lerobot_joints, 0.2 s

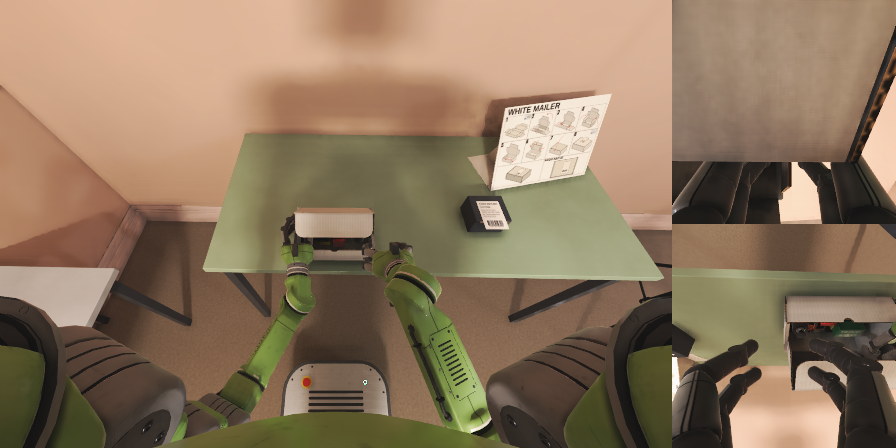R joints -21 -63 60 108 7 -77 -48, 419 -127 174, 67 2 -74, -4 100 0, 55, tips 18 -36 147, 18 35 147, -18 36 147, -18 -35 147. L joints -23 -13 -1 88 -114 -38 50, 554 118 125, 100 6 7, -6 100 -6, 0, tips 19 9 147, 18 -5 146, -18 -6 147, -18 7 146. Torso joints 756. Base. Head 0 57. Camera 100 0 810, 54 0 -84, 0 -100 0
{"right_j1.pos": -21.0, "right_j2.pos": -63.0, "right_j3.pos": 59.9, "right_j4.pos": 108.0, "right_j5.pos": 7.5, "right_j6.pos": -76.6, "right_j7.pos": -48.4, "right_grip.pos": 44, "right_thumb_x.pos": 18.5, "right_thumb_y.pos": -35.8, "right_thumb_z.pos": 146.7, "right_index_x.pos": 18.4, "right_index_y.pos": 35.1, "right_index_z.pos": 146.7, "right_middle_x.pos": -18.4, "right_middle_y.pos": 36.2, "right_middle_z.pos": 146.7, "right_ring_x.pos": -18.4, "right_ring_y.pos": -35.5, "right_ring_z.pos": 146.7, "left_j1.pos": -23.2, "left_j2.pos": -12.7, "left_j3.pos": -0.6, "left_j4.pos": 87.6, "left_j5.pos": -114.1, "left_j6.pos": -38.3, "left_j7.pos": 50.0, "left_grip.pos": 0, "left_thumb_x.pos": 18.7, "left_thumb_y.pos": 8.5, "left_thumb_z.pos": 146.6, "left_index_x.pos": 18.4, "left_index_y.pos": -4.6, "left_index_z.pos": 146.0, "left_middle_x.pos": -18.4, "left_middle_y.pos": -6.2, "left_middle_z.pos": 146.8, "left_ring_x.pos": -18.4, "left_ring_y.pos": 7.0, "left_ring_z.pos": 146.4, "t1.pos": 756.4, "forward.pos": 0.0, "left.pos": 0.0, "turn_left.pos": 0.0, "pan.pos": 0.0, "tilt.pos": 57.2}

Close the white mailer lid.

{"right_j1.pos": -18.6, "right_j2.pos": -54.6, "right_j3.pos": 66.6, "right_j4.pos": 107.3, "right_j5.pos": 29.2, "right_j6.pos": -102.6, "right_j7.pos": -57.3, "right_grip.pos": 44, "right_thumb_x.pos": 18.3, "right_thumb_y.pos": -36.3, "right_thumb_z.pos": 146.7, "right_index_x.pos": 18.4, "right_index_y.pos": 35.0, "right_index_z.pos": 146.6, "right_middle_x.pos": -18.4, "right_middle_y.pos": 36.2, "right_middle_z.pos": 146.6, "right_ring_x.pos": -18.4, "right_ring_y.pos": -35.8, "right_ring_z.pos": 146.7, "left_j1.pos": -23.2, "left_j2.pos": -12.7, "left_j3.pos": -0.6, "left_j4.pos": 87.6, "left_j5.pos": -114.1, "left_j6.pos": -38.2, "left_j7.pos": 50.0, "left_grip.pos": 0, "left_thumb_x.pos": 19.2, "left_thumb_y.pos": -8.2, "left_thumb_z.pos": 138.6, "left_index_x.pos": 17.4, "left_index_y.pos": 14.7, "left_index_z.pos": 134.9, "left_middle_x.pos": -18.4, "left_middle_y.pos": 18.6, "left_middle_z.pos": 133.5, "left_ring_x.pos": -18.4, "left_ring_y.pos": -13.3, "left_ring_z.pos": 135.4, "t1.pos": 755.5, "forward.pos": -0.1, "left.pos": 0.0, "turn_left.pos": 0.0, "pan.pos": 0.0, "tilt.pos": 57.2}
